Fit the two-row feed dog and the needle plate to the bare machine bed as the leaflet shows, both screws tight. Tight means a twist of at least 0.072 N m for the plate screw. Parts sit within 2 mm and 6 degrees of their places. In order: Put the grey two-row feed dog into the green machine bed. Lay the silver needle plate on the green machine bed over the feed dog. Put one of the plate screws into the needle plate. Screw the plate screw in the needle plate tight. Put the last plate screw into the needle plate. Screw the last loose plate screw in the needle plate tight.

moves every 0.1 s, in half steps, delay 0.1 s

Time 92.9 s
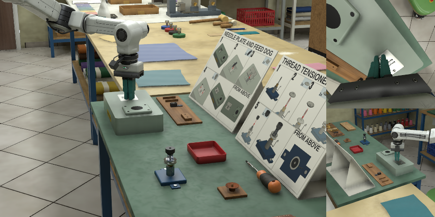C518 R467642710500600500410500544007e402575760

R500500500500620500500
R500500500500618500500
R500500500500618500500e521458507
R500500500500620500500
R500500500500620500500
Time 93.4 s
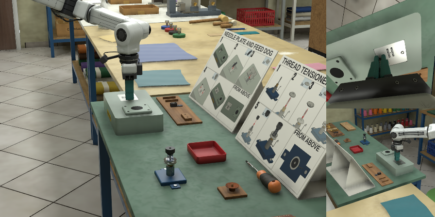C518 R467642710500600499499501600007e408564763

R500500500500620500500e520464502
R500500500500620500500
R499500501501618499500
R499500501501618499500e517466500
R500500500500620500500
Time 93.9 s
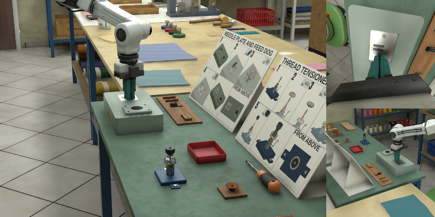C518 R467642709500600499589500545007e412555764

R500500500501620501500
R500500500500620500500e517470497
R500500500500620500500
R500500500500618500500
R500500500500618500500e513478495
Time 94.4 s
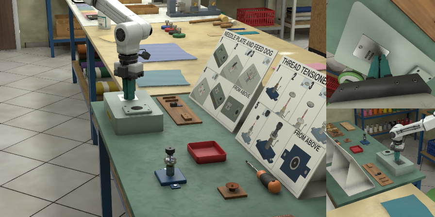C518 R467642709500600500580500440007e417547763

R500500500500618500500
R500500500500608500500
R501500499500590500514
R501498499500554500510e510486496
hold
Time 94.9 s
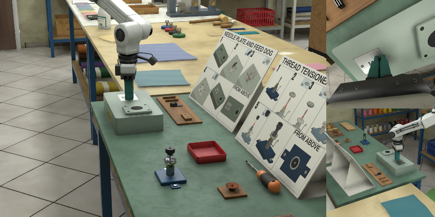C518 R467642709500600500492500400007e419542763

hold
R500500500
hold
hold
hold
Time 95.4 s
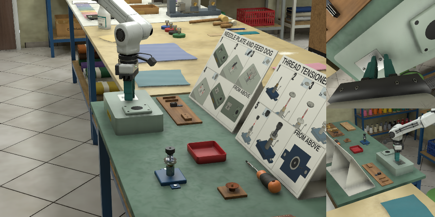C518 R467642709500600500484500401021e420541762

hold
hold
R499500501500464500500
R499500501500424500500
R500498500500400500500
R500498500500388500500e492514503
